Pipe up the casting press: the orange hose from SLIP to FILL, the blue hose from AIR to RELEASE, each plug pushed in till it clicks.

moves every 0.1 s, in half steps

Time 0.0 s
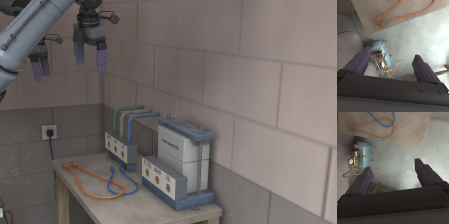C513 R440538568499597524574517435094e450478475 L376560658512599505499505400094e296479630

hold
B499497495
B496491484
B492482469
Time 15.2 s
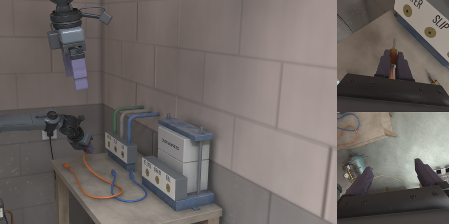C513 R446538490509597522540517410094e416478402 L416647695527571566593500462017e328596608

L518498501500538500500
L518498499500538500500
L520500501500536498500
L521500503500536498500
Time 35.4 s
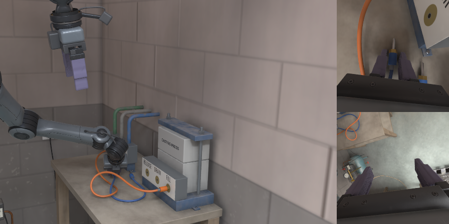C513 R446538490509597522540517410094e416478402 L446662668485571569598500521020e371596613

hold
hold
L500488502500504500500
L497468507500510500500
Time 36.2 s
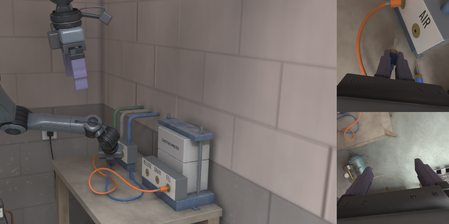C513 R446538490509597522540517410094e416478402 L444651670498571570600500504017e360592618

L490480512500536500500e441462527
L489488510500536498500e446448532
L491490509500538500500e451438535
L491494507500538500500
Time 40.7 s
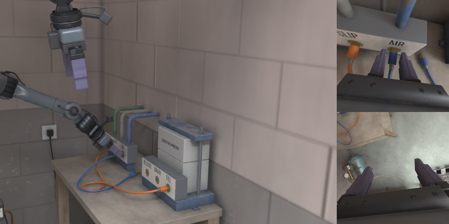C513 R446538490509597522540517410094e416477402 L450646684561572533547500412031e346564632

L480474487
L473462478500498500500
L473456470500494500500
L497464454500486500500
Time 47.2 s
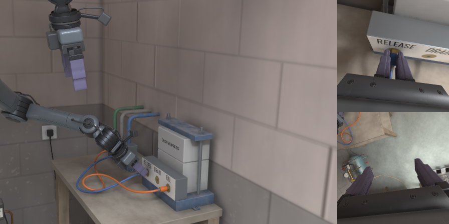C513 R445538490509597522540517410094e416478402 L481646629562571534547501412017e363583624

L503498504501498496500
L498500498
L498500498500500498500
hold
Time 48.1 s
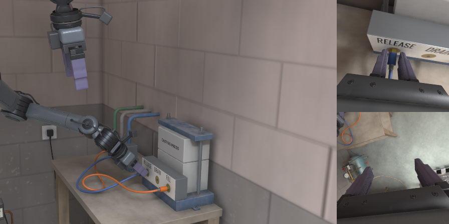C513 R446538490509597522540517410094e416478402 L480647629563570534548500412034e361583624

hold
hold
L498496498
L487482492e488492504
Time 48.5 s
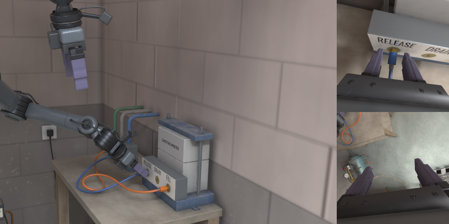C513 R446538490509597522540517410094e416478402 L480646629563570534548500412045e361582625

L474464486
L459448480
L452436475
L448430473
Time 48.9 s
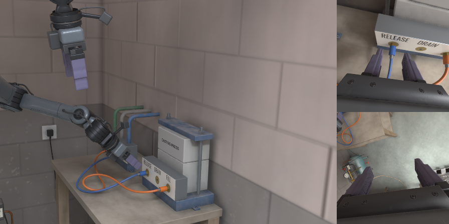C513 R446538490509597522540517410094e416478402 L473637625563570534548500412045e355573629

L448432473e479426523
L456444476e486438516
L467458481e489456510
L482476490e494478503
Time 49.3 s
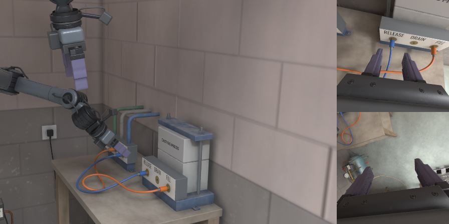C513 R446538490509597523540517410094e416478402 L462623619563570534548500412045e351559633

hold
L500498500
L500500500
hold
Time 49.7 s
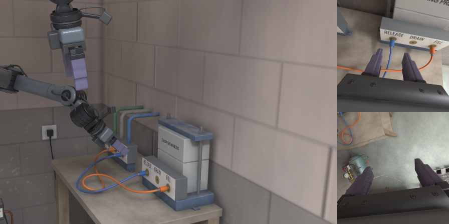C513 R446538490509597522540517410094e416478402 L462622619563570534548500412045e351558634

hold
hold
hold
hold
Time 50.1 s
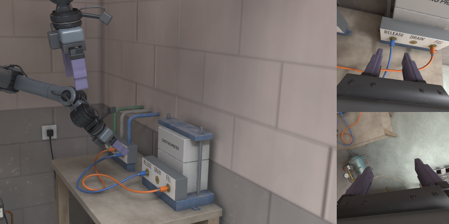C513 R446538490509597522540517410094e416478402 L462622619563570534548500412045e351558634

hold
hold
hold
hold
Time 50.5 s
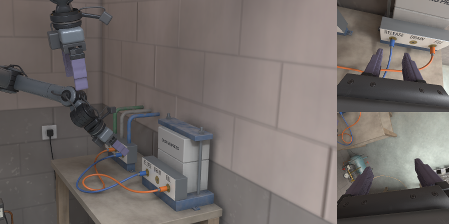C513 R446538490509597522540517410094e416477402 L462622619563570534548500412045e351558634

done
